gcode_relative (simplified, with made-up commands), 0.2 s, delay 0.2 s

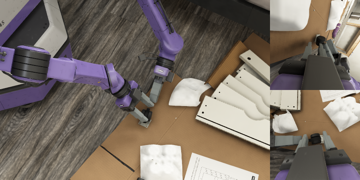R 609 28 67, 70 8 -71, 11 -99 0, 54. L 605 97 48, 10 -82 -56, 6 -56 83, 25. Camera 847 -589 1342, -21 46 -86, 89 46 2

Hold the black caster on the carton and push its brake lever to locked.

T1 G91 G1 X-18.0 Y-1.6 Z33.3 A0.0 B0.0 C0.0 S93.5
T2 G91 G1 X-1.6 Y18.5 Z21.1 A0.1 B-0.1 C-0.2 S90.0
